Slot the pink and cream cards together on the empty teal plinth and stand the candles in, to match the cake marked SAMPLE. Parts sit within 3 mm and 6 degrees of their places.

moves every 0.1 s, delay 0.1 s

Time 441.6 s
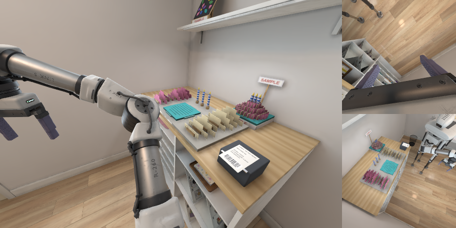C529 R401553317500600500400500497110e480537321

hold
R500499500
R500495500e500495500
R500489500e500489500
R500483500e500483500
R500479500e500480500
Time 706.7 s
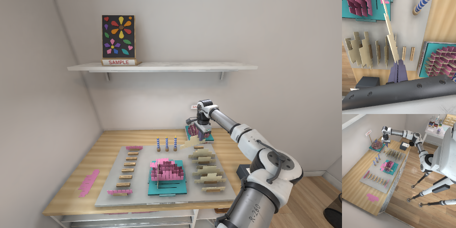C529 R552620388503600501474500597000e572568300

R539531516500518499500
R527538512500511499500
R516539507501505499500
R505531503501501500500
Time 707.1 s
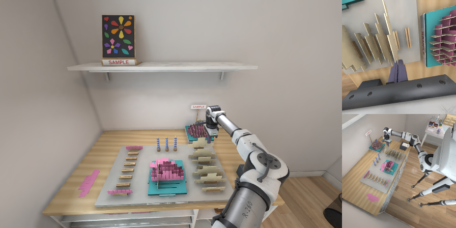C529 R567633394503600500497500600000e570574303

R501520501
R499509501
hold
R500501500
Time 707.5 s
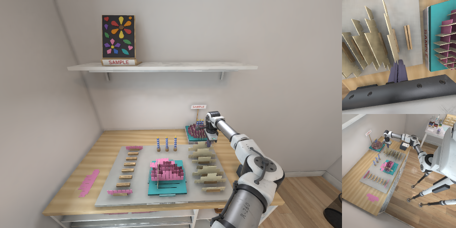C529 R567641394503600501497499600000e570579304

hold
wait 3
R499502499
R499503499500500501500
R500503499
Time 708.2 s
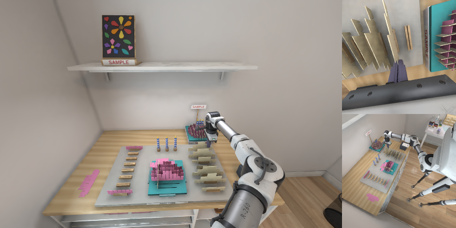C529 R567641394503600501497499600000e570579304

R500502500
R500502500
R500503501
R500503500
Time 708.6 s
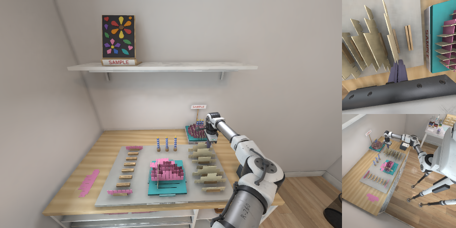C529 R567642394502600501497499600000e571580304

R500500500
hold
hold
hold
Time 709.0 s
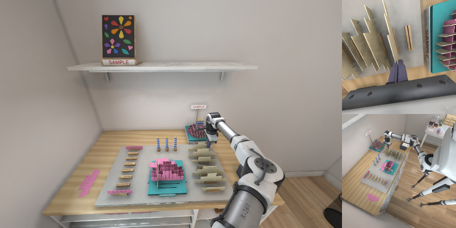C529 R567642394502600501497499600000e571580304

hold
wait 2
R500501500
R500502500
R500503500
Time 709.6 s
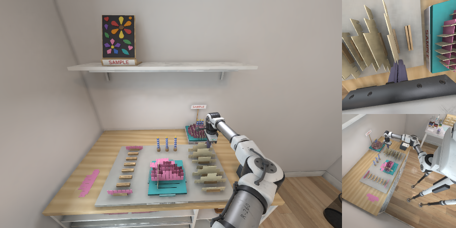C529 R567643394503600501497499600000e570580304

R500503500
R500503500
R500503500
R501503500
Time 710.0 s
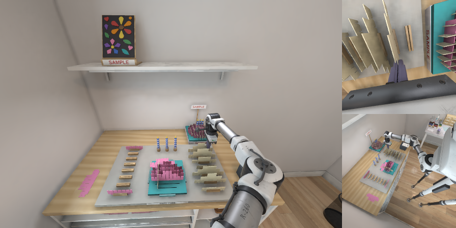C529 R567644394503600501497499600000e570581304

R501503500
R500503500
R500503500
R500503500
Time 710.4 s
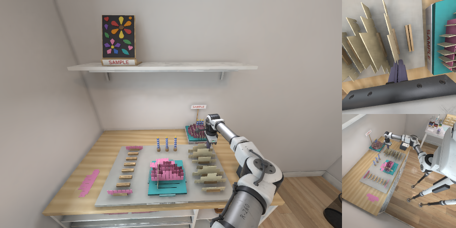C529 R567645394503600501497499600000e570581304

R500503500
R500504500
R500504500
hold
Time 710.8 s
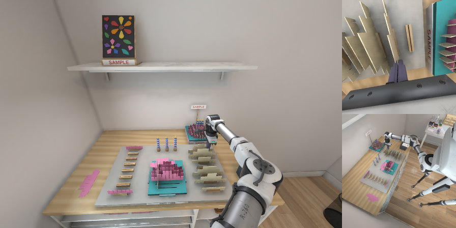C529 R568646394502600501497499600000e570582304

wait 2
R499503500
R500503501
R500503500
R500503499
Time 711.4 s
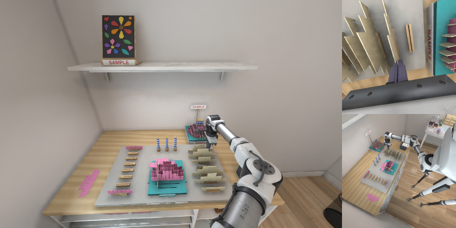C529 R568647394501600501497499600000e570582304

hold
R499503499
R500504500
hold
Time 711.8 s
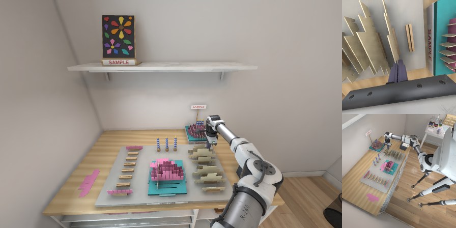C529 R568647394501600501497499600000e571582304

R500504500499500500500
hold
R499503500500500501500
hold
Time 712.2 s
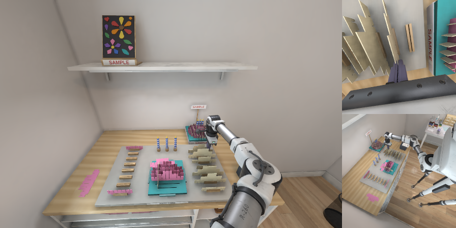C529 R568647394501600501497499600000e570583304

hold
hold
R499504501
hold
R500503500
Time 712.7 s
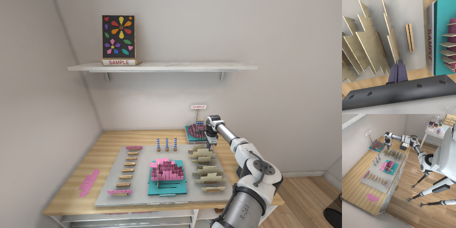C529 R568647394501600501498499600000e570583304

R501503499
R500503499
R499503499
R499503498
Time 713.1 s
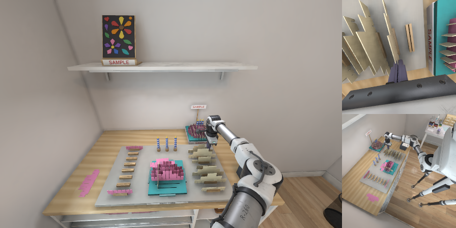C529 R568647394501600501497499600000e571583304

R499503499
R498504499
R497503500
hold
R498503501
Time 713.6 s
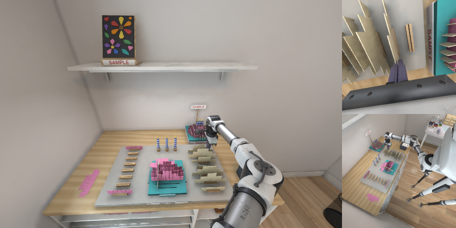C529 R568647394501600501498499600000e571583303

R498504501
R498503502
hold
R499503502
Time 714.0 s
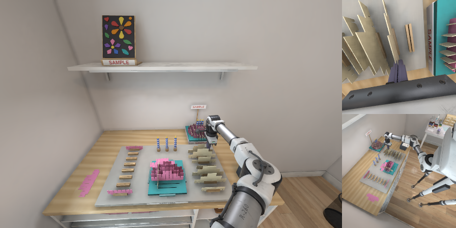C529 R568647394501600501498500600000e570583304

hold
R500503501
hold
R501503500
R501503499
hold
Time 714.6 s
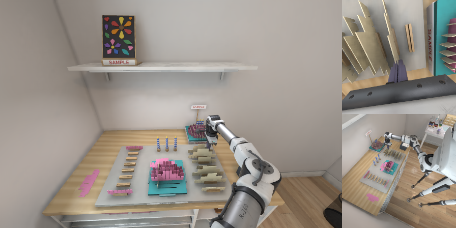C529 R568647394501600500498500600000e570583304

R500504498
hold
R500503498
hold
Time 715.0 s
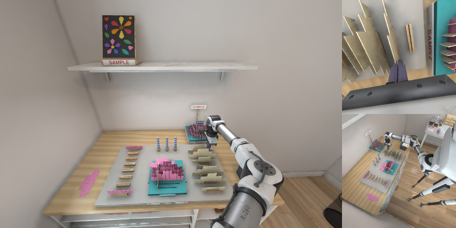C529 R568647394501600501497499600000e571583303

R498503499
hold
R498504499499500501500
R498503500
R498503501
hold
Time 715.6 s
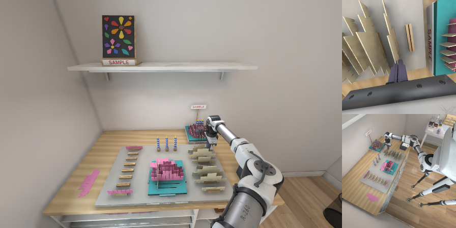C529 R568647394501600501498499600000e571583303

R499504501
R499503500
hold
hold
hold
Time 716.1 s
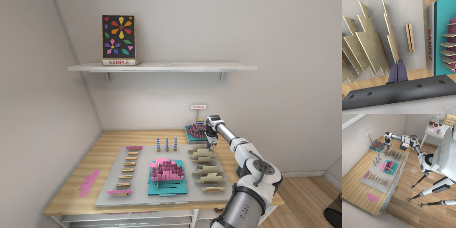C529 R568647394501600501498499600000e570583304

R499504500500501501500
R499503500500502501500
hold
R500503500500498501500
R499504500
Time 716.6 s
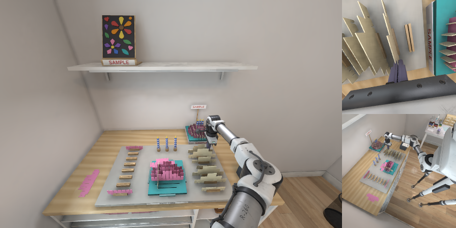C529 R568647394501600501499499600000e570583304

R499503500
R499503500500499501500
hold
R500503500500502501500
R499503501500503501500
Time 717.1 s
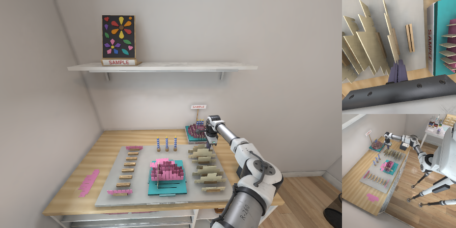C529 R568647394501600501497499600000e571583304

hold
R500504500500500501500
R500504501500499501500
R500503501
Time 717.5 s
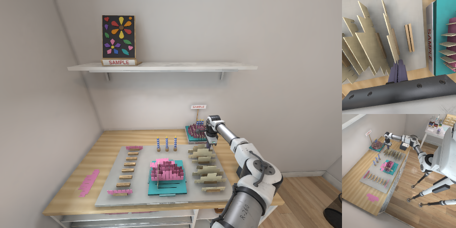C529 R568647394501600501498499600000e571583304

R500503501500499501500
R501503500500498501500
R501503500500499501500
R501503500500502501500
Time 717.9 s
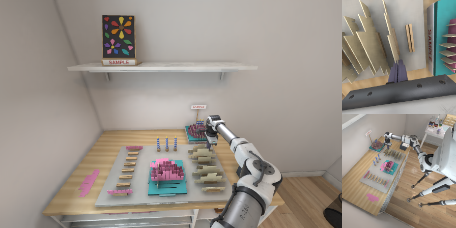C529 R568647394501600501497499600000e570583304

R500504500500503501500
R501504499
R501503499500499500500
R500503498500498500500
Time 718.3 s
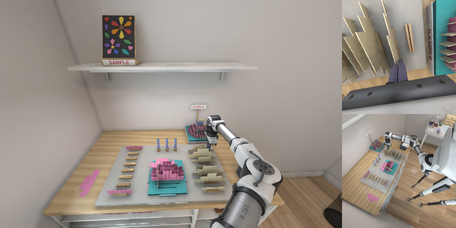C529 R568647394500600501499499600000e571583304

R500503499500498500500
hold
R499503499499500501500
R499504500499501501500
R499504500499502501500
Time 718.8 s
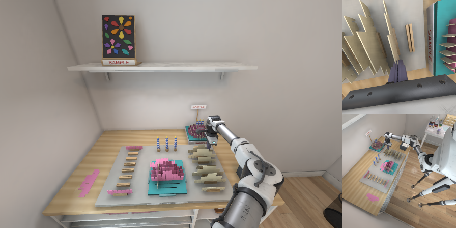C529 R568647394501600501497499600000e571583303

R499503500499502501500
R499503501
R499503501500499501500
hold
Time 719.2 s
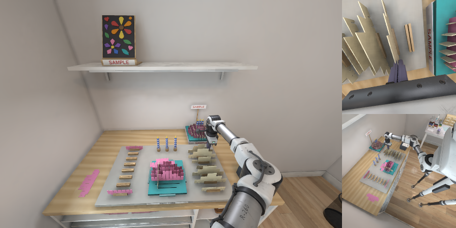C529 R568647394501600501499499600000e570583304

R500504501500499501500
R500503501500498501500
R501503500
R501503500500501501500
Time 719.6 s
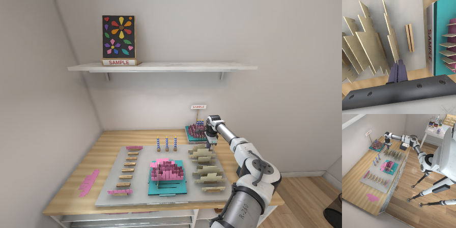C529 R568647394501600500497500600000e570583304

R501504500500503501500
R501503499500503500500
R501503498501501500500
R501503498500499501500
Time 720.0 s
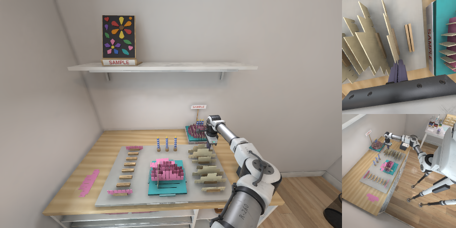C529 R568647394500600500499500600000e570583304

hold
R500504498499499500500
R500504497500498500500
R499503498
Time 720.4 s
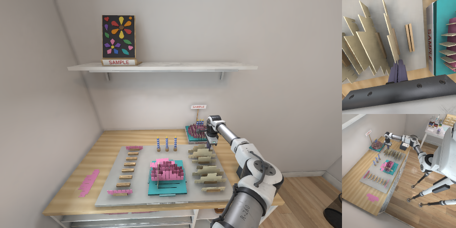C529 R568647394500600501498499600000e571583303

R499503498499501501500
hold
R498504499
R498504499498502501500
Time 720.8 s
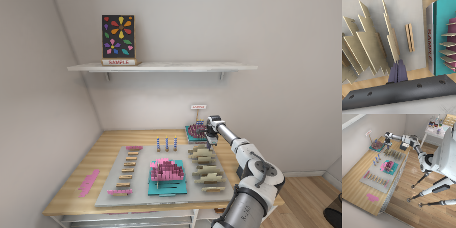C529 R568647394500600502498498600000e571583303

R498503500
R499503500499499501500
R499504500500497501500
R498504500
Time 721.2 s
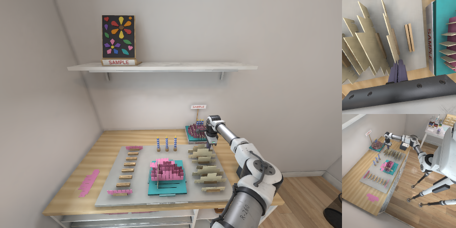C529 R568647394501600501499499600000e571583304

R498503500499498501500
R499503500499499501500
R499503500500501501500
R498503500500502501500
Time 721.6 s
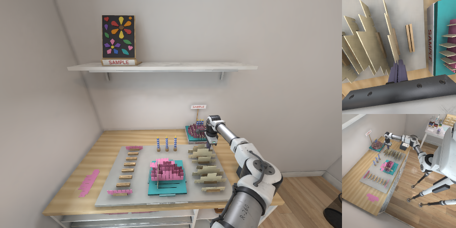C529 R568647394501600501497499600000e570583304

R498504500500502501500
R499503500
R499503500500500501500
R499504500499499501500
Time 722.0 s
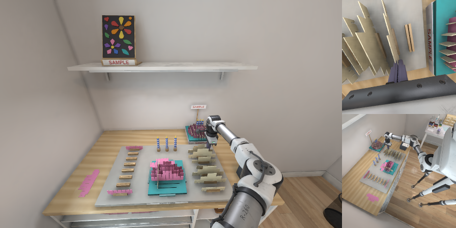C529 R568647394501600501499499600000e571583304

R498503500499498501500
R498503499500498501500
R499503500
R498504500500501501500
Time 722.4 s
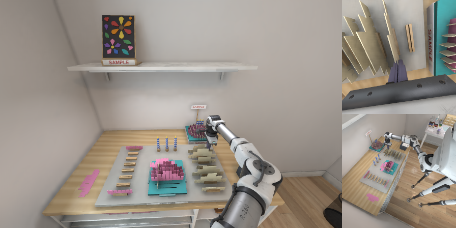C529 R568647394500600501497499600000e571582304

R498503500499503501500
hold
R498503500500499501500
R499504501500498501500
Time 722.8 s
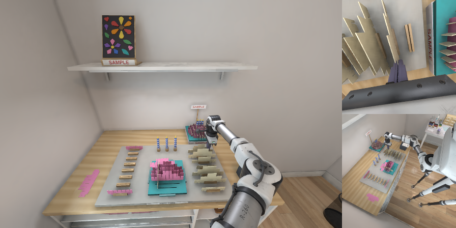C529 R568647394500600501499499600000e570582304

R498503501
R499503500500498500500
R499503501
R500504501500501501500
